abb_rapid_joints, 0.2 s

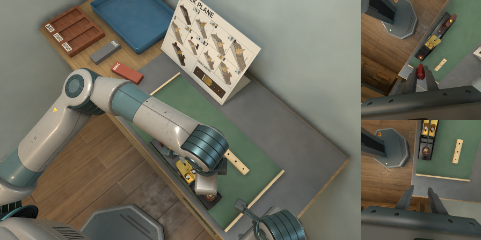R joints 118 71 -92 123 -69 105 -20, 435 -389 192, 0 0 -100, 96 -26 0, 48. L joints 114 -8 -75 79 -70 96 -147, 473 -213 294, 3 -14 -99, 87 49 -4, 24. Torso joints 621. Base. Camera 324 -221 1012, 32 23 -92, 57 -82 0
T_ROB_R: MoveAbsJ [117.5,70.9,-91.6,123.3,-68.8,105.1,-19.6], vmax, fine, tool0;
T_ROB_R: g_MoveTo 48.2;
T_ROB_L: MoveAbsJ [114.4,-7.8,-75.4,79.4,-69.8,96.4,-147.5], vmax, fine, tool0;
T_ROB_L: g_MoveTo 23.5;
Set_torso [620.8];
Set_base [0.0,0.0,0.0];

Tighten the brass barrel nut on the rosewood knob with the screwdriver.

T_ROB_L: MoveAbsJ [114.4,-7.6,-75.2,79.5,-69.9,96.2,-147.4], vmax, fine, tool0;
T_ROB_L: g_MoveTo 0.0;
